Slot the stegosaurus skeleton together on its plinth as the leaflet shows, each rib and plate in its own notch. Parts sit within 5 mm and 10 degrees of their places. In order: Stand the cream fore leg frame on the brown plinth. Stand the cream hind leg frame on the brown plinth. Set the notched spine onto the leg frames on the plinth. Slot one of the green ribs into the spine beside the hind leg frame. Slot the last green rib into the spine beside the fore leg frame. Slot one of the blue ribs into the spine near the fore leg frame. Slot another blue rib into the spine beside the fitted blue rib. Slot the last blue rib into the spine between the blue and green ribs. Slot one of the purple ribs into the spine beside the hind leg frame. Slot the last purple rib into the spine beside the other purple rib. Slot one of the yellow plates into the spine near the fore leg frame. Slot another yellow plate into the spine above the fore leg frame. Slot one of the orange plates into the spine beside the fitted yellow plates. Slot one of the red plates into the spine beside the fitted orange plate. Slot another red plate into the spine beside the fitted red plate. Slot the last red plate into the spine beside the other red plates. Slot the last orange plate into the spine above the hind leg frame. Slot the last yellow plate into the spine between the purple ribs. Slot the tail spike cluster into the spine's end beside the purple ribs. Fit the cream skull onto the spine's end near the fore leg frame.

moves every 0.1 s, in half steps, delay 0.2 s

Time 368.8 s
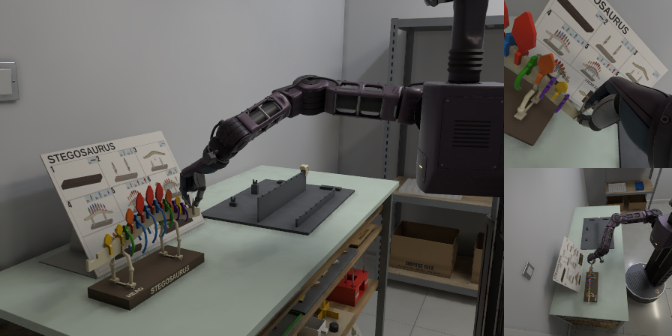C513 R462587531491600499415493552006t513526604i513552605m506537556r492535549l482534545e536525561

hold
Rt500503499i500497499
Rt500500499i500500501
Rt500498500i500502500
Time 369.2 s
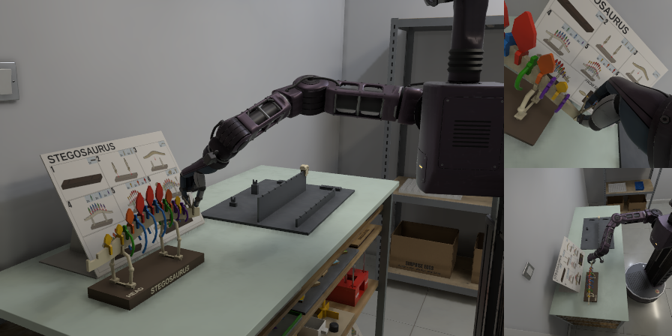C513 R462587531491600499415493552006t513526604i513552605m506537556r492535549l482534545e536525561

Rt500496500i500504500
Rt500493500i500508499m500500502r500500501l500500501
Rt500493500m500500504r500500503l500499503
Rt500496500
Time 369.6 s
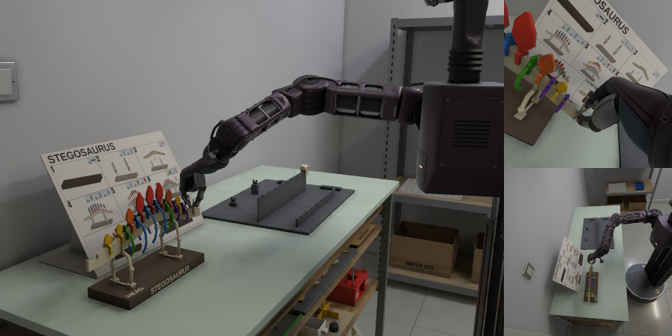C513 R462587531491600499415493552009t513524604i513554605m506537556r492535549l482534545e536525561

Ri500501500m499500504r500500503l500499503
hold
Rm500500502r500500502
Rl501500501
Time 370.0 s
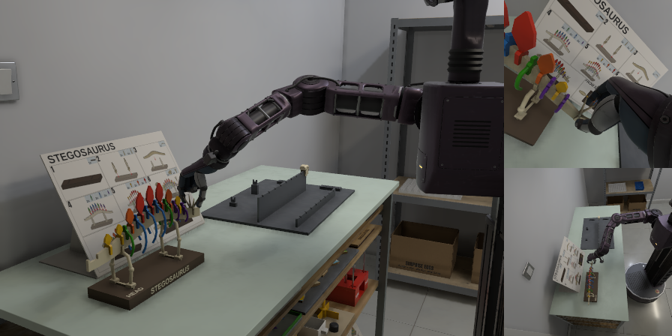C513 R462587531491600499415493552019t512518604i513561605m505536560r492535553l482532549e536525561

Rm500500501
Rr500499501
hold
R501494496
R501486498
R504468501e503476503
R510450509t500497500i500503500
R524442532501498496500
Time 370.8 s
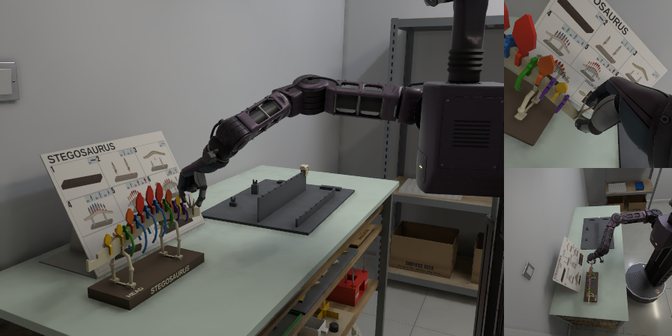C513 R462586531492600499415493552018t512518604i513561605m505536562r492534555l483532550e536523561

R538446560501498490500t500498500
R552460585502498486500
R559474595500496485500e550470582
R562484598501496484500
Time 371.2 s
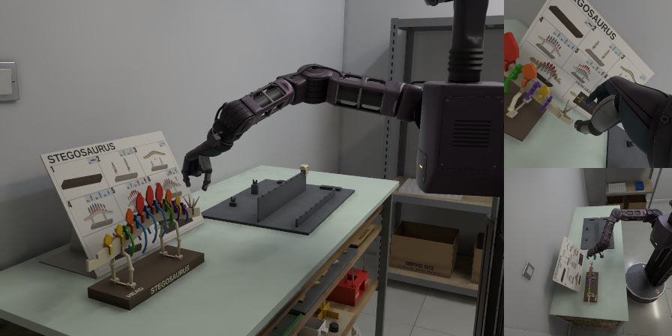C513 R466577537494600499414495552022t512515604i513564605m505536562r492534555l483532550e540517568

R562490598501496484500
R563494601503496484500
R563496601503496484500e566494570
R564498599503498484500e565496562
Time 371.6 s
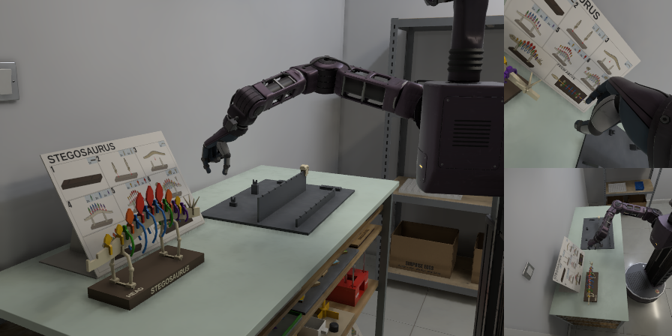C513 R477573556504600500413504549022t512515604i513564605m505536562r492534555l483532550e550513584

R562500598501498484500e565500555
R562502598501496484500e567508554
R562502598503496484500e565508547
R563502601503496484500e564510543
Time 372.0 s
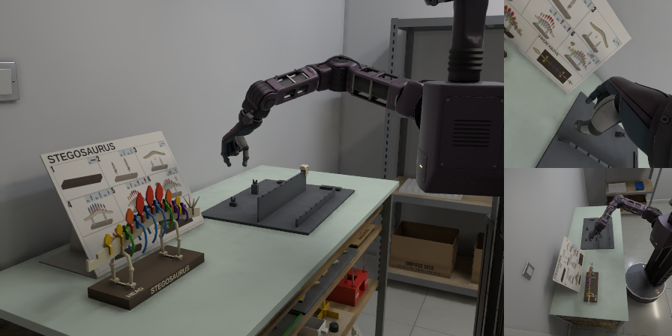C513 R490573576514599501413512548022t512515604i513564605m505536562r492534555l483532550e563513597

R562502598503496484500e562514538
R562504598501496484500e559514533
R562506598503496484500
R562506598502498486500
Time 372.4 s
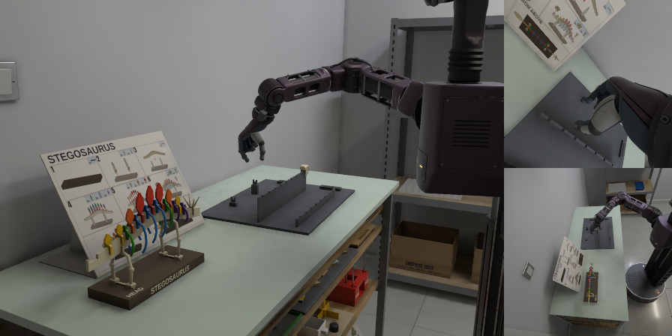C513 R504573599526597503413522545022t512515604i513564605m505536562r492534555l483532550e579516607

R562508598503498484500
R561508600503496484500
R562510598503496484500
R560510598503496484500e529510509
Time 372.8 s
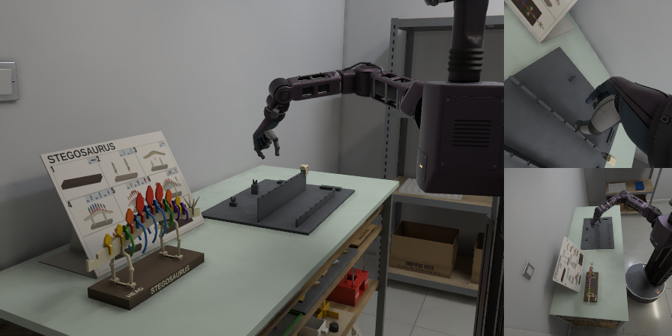C513 R516575619535593504415530543022t512515604i513564605m505536562r492534555l483532550e589519612

R562512598503496484500e523510507
R562512598502496486500e519512506
R562516598502496486500e511512503
R562518598503496484500
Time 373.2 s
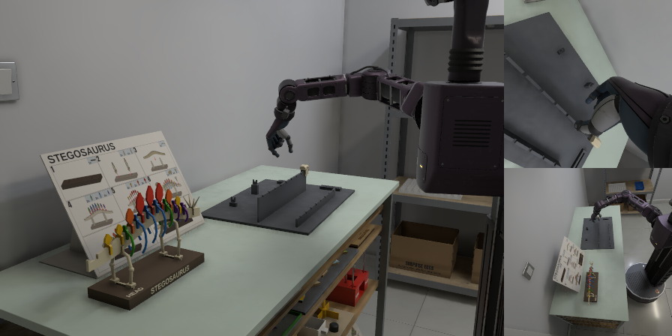C513 R527577636544590506417538541022t512515604i513564605m505536562r492534555l483532550e593521613

R559518595503496484500
R552522583504498487500
R545524570503498489500
R531528549
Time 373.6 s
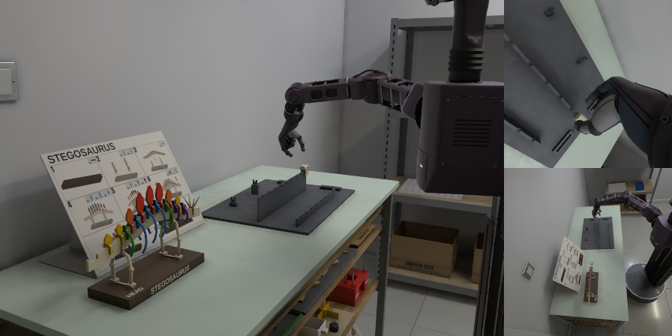C513 R541581658553584507421547539022t512515604i513564605m505536562r492534555l483532550e592524613

R520528531502498494500
R508526515
R503518503
R501512498
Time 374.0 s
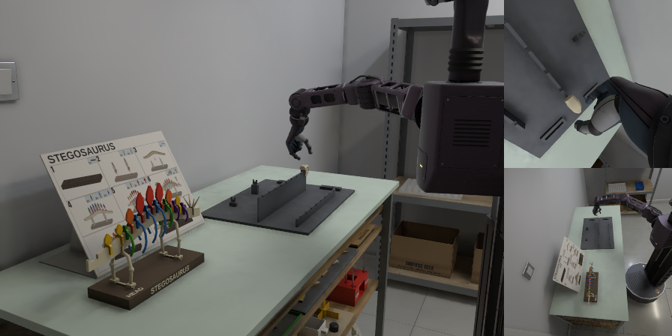C513 R547586668558581509423550539022t512515604i513564605m505536562r492534555l483532550e588528612

hold
hold
hold
R501498496
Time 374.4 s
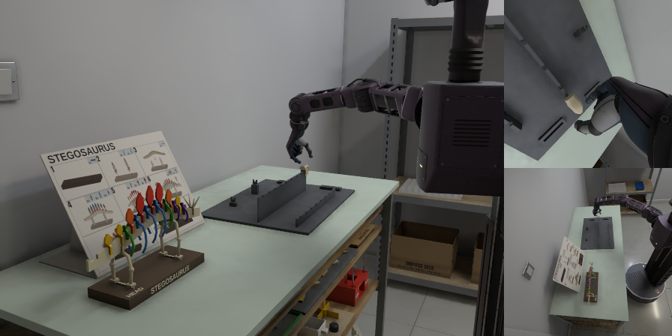C513 R547589669558581509423550539022t512515604i513564605m505536562r492534555l483532550e587529612

hold
R501500496
R501506496
R501514496
R500524494
R500528494
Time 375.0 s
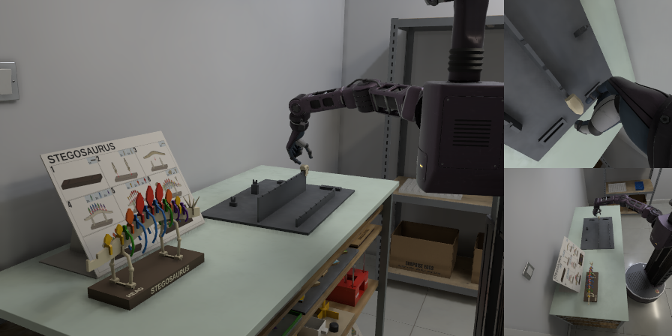C513 R547590668558581509423550539022t512515604i513564605m505536562r492534555l483532550e587530612

R501526496
R501518498
hold
R501502496
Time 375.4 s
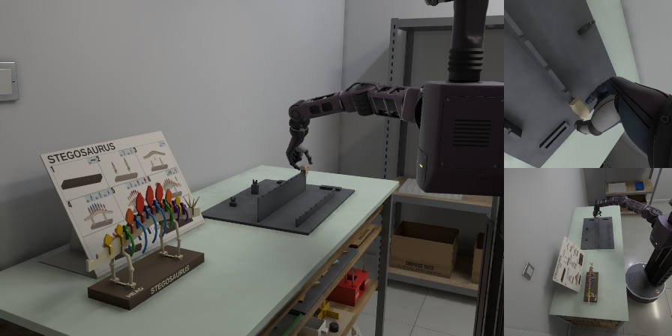C513 R546595668558581509423550539022t512515604i513564605m505536562r492534555l483532550e587531612

hold
Rt500505500i500496500
hold
Ri500496500
Rt500504500i500496500
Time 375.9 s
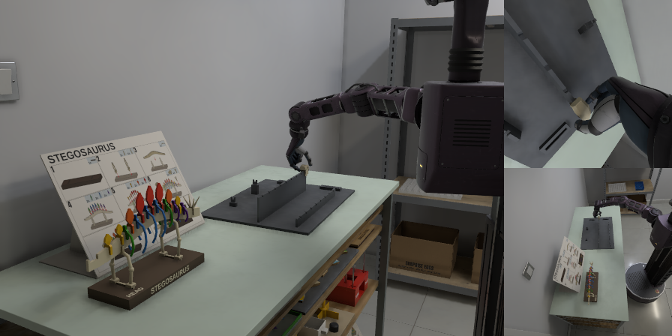C513 R546596668558581509423550539018t512518604i513561605m505536562r492534555l483532550e586532612

Rt500503500i500496500
Rt500503500i499496500
Rt500498500i499496500
Rt501500500i500499500
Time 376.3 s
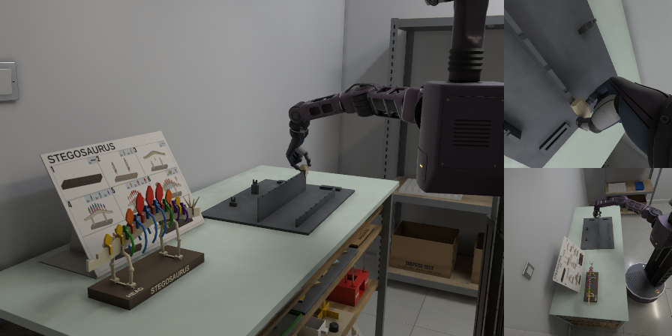C513 R546596668558581509423550539013t512521604i513558605m505536562r492534555l483532550e586532612

Rt501505499i501496499m500500499
Rm500500498r500500498l500500498
Rm500500497
Ri500496499r500500497
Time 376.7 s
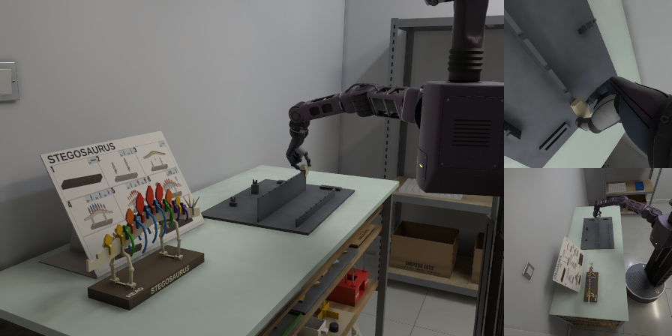C513 R546596668558581509423550539012t513521604i513556605m505536561r492534555l482532549e586532612

Rm500500498l500501498
Rm500500498r500501498
hold
hold
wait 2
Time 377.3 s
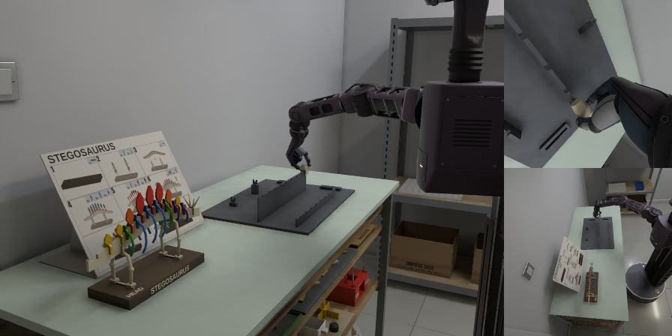C513 R546596668558581509423550539012t513521604i513556605m505536558r492534551l482533546e586532612

R499498496
Rt500506499i501495499m500501499r499500499l500501499
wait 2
R501494496t501506499m500500499r500501499l500500499
R501486496
R502466494500498500500m500500499
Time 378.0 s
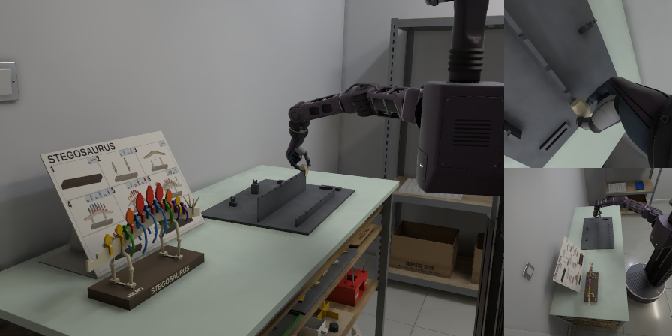C513 R546596668558581509423550539012t512522604i513556605m505537557r491534550l482534546e586532612

R501448490500494500500t501506499i501494499r500500499
R501446477500484500500t501507499m500500499e536468507
R501458463502474501500i500493499
R503470451500464500500i500493498l500500499
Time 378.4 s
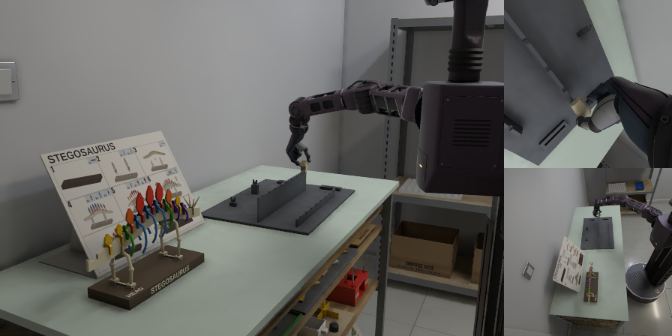C513 R546591667557581510422550538012t513522604i513556605m505537556r491535550l482534545e588530613

R502480446500460500500t500508498i500492498m500500499r500501499
R500484446500460500500i501491498l500501499
R500488446500460500500t500509498m500501498r500501498
R500488446498460499500l500501499
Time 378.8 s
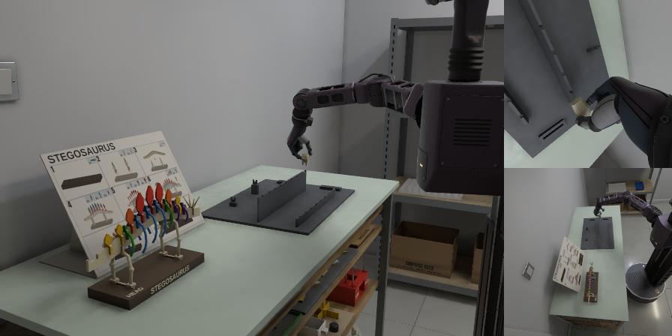C513 R546584660554581523416550520012t513522605i512556605m505537555r492535549l482534544e599526615

R502490446499458498500
R500492446499458498500
R501494448500460500500
R501494448500460500500
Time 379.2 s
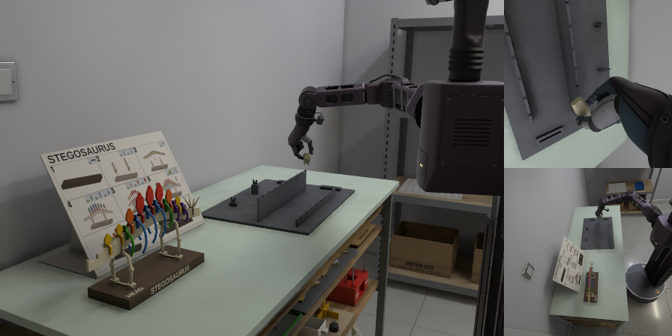C513 R546582650545581537414550496012t513522605i512556605m505538553r492536547l481535543e608527615

R501492448498460499500
R502494446498460499500
R499494448498460499500
R501494448500460500500
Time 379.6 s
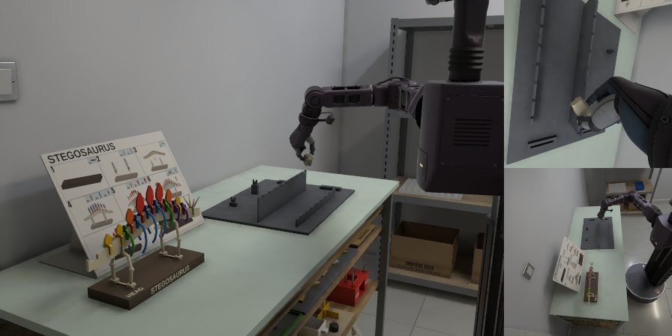C513 R545581639532581549419551470012t513522605i512556605m505538553r492536547l481535543e615530615

R501496448501458498500
R501496448501458498500
R501496448498460499500
R501496448498460499500
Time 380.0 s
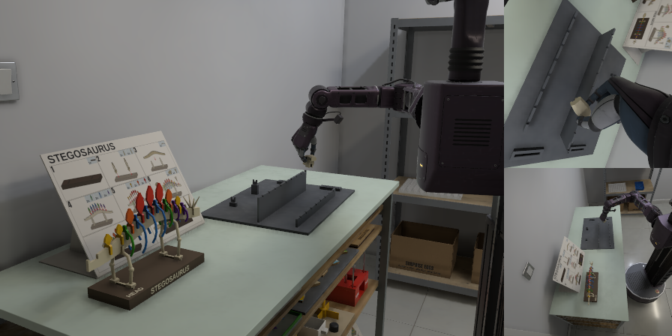C513 R545580629517581557431551449012t513522605i512556605m505538553r492536547l481535543e618531615

R501496448500460500500
R501496448500460500500
R501498450500458500500
R503498451501458498500
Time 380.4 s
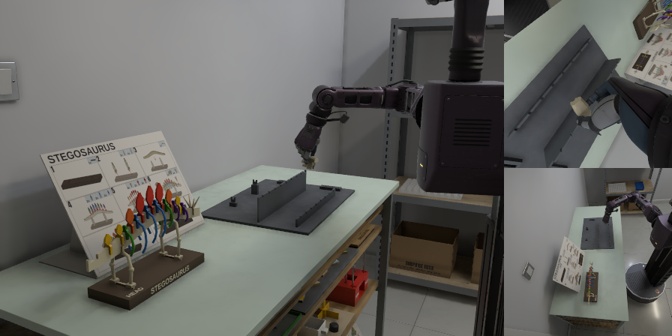C513 R545579621503581559445551433012t513522605i512556605m505538553r492536547l481535543e619532615

R502498452501460498500
R500498458498466499500
R500498466498474499500
R501498477500484500500
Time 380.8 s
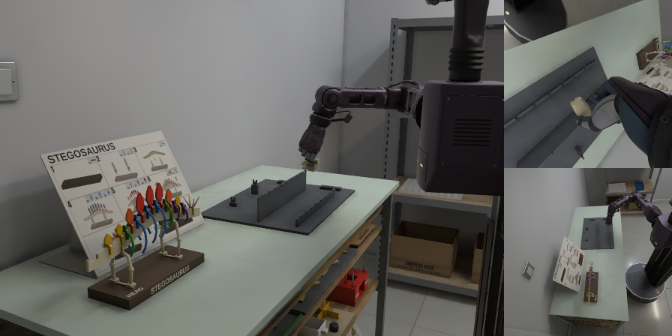C513 R545579610485580558469552420012t513522605i512556605m505538553r492536547l481535543e620532615

R500498487500492500500
Rt499508498
hold
hold
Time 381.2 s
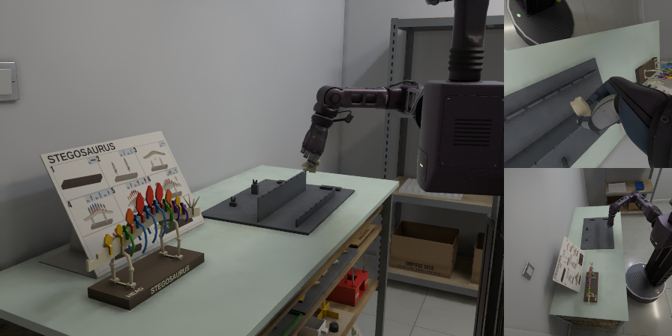C513 R545579607480581556477551417012t513522605i512556605m505538553r492536547l481535543e620532615

hold
hold
R499500498
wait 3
B501502503
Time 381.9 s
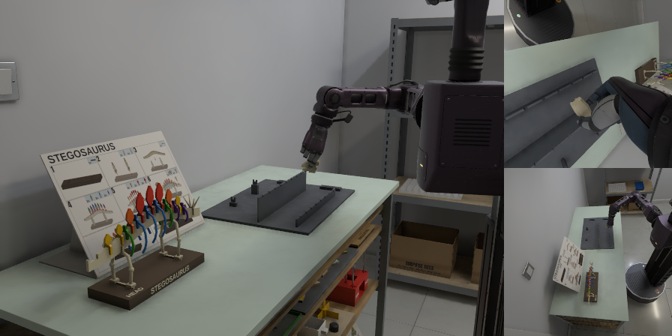C513 R544579607480581555477551417012t512522604i512556605m505538553r492536547l481535543e620532615

B503506511
B507513522
B511521535
B514528547
B516534556
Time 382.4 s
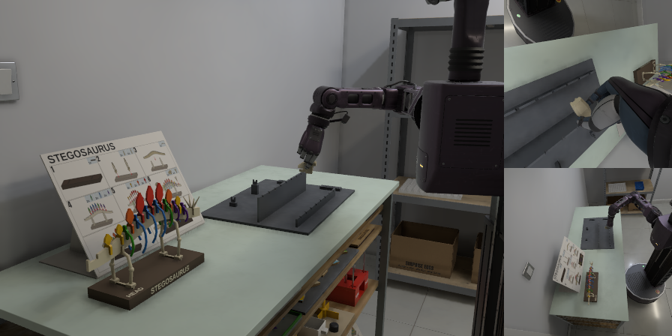C513 R540579603478581554480551416012t512522604i512556605m505538553r492536547l481535543e615532613

R499500498 B518539565
B520543572
B521546577
B521548579
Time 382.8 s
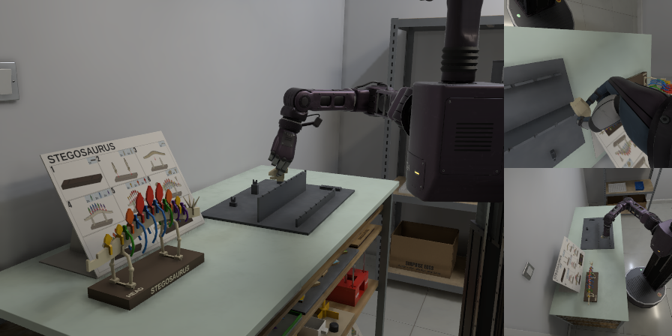C513 R511579571468581550496551414012t512522604i512556605m505538553r492536547l481535543e578532593

B522548580
B522547580
B521546577
B519544573
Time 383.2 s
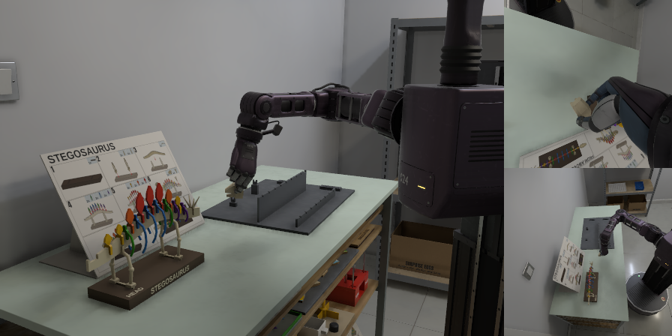C513 R486579532459581542513551415012t512522604i512556605m505538553r492536547l481535543e552532571

B518539564
B516533556
B514527547
B510521536
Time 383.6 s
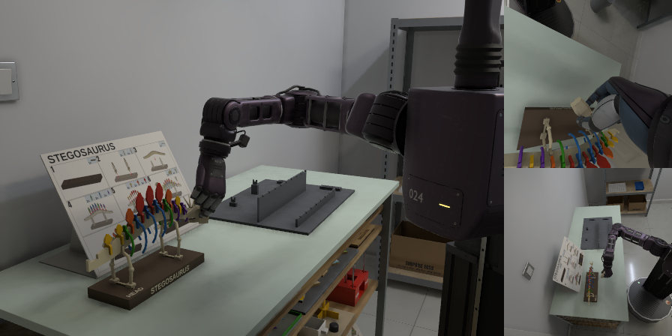C513 R469579482450581532532551420012t512522604i512556605m505538553r492536547l481535543e523532532

B507514523
B503507511
hold
hold
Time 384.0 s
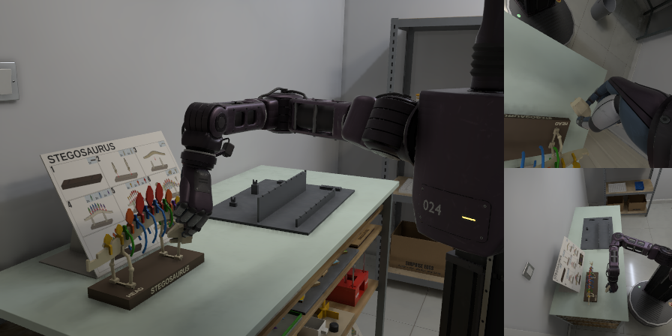C513 R466579461448581527540551424012t512522604i512556605m505538553r492536547l481535543e516532519

hold
hold
hold
hold
